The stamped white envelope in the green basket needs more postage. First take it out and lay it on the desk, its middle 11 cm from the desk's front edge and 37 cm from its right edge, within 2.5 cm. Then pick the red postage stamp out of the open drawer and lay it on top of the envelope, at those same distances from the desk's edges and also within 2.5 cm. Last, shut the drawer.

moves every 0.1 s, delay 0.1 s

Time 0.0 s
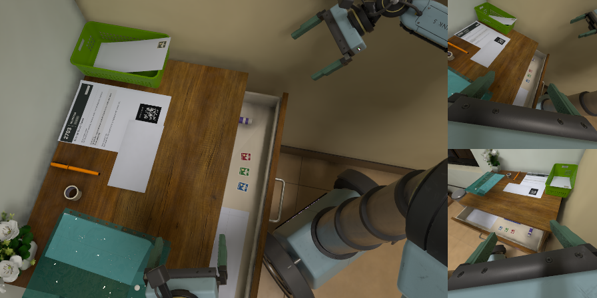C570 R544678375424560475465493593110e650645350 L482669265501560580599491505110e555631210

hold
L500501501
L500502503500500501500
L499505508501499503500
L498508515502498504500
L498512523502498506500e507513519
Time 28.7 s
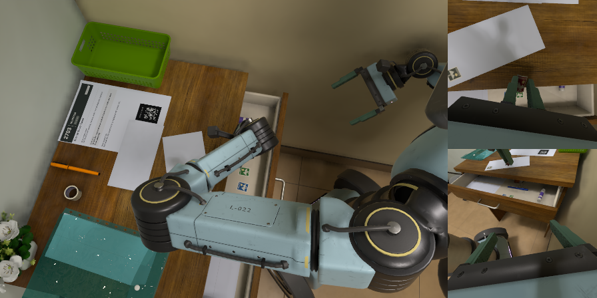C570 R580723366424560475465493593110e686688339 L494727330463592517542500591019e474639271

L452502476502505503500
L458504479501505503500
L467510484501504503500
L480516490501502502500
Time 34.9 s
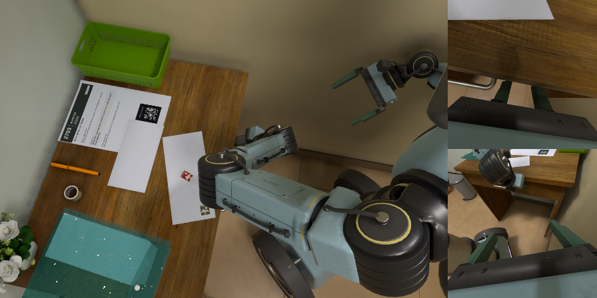C570 R581723366424560475465493593110e686689339 L501756341435575512518500598039e497666294

hold
L507494499500500501512
L520488496500500501531
L537484493e507501508
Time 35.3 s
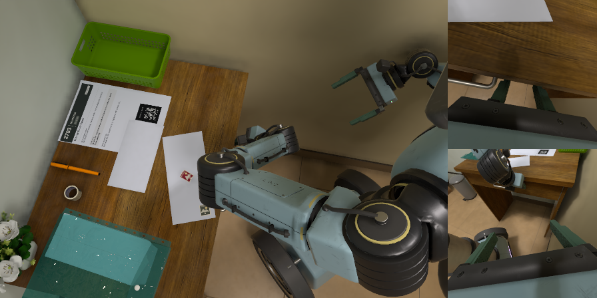C570 R580723366424560475465493593110e686689339 L502754341434575511518500598053e497666294

L544481491500501501520
L539483493
L529488494500500500500
L516494496
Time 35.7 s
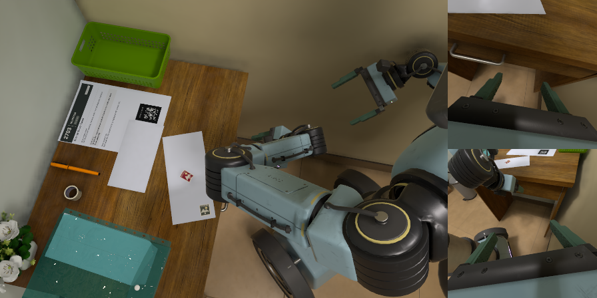C570 R580723366424560475465493593110e686688339 L519747338434574512519500598080e500667298

hold
hold
hold
hold
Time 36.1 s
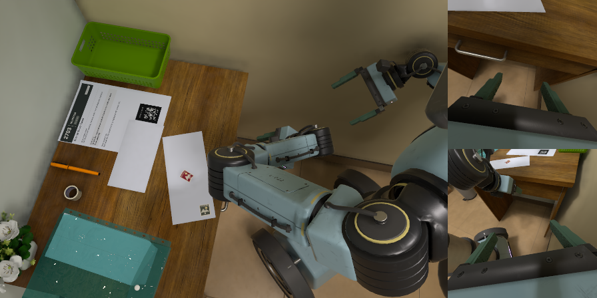C570 R580723366424560475465493593110e686688339 L521746337434574512518500598080e501668298

hold
hold
hold
hold
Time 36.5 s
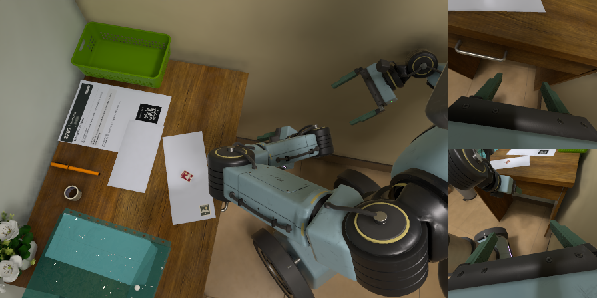C570 R580723366424560475465493593110e686688339 L521746337434574512518500598080e501668298

hold
hold
hold
hold
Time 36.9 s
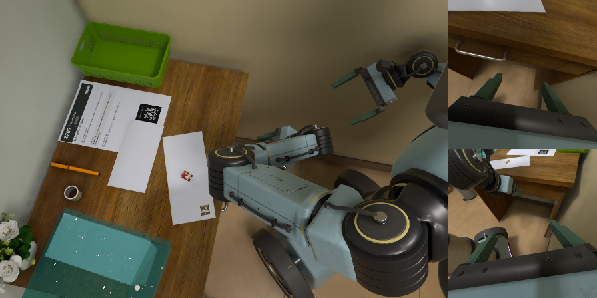C570 R580723366424560475465493593110e686688339 L521746337434574512518500598080e501668298

done
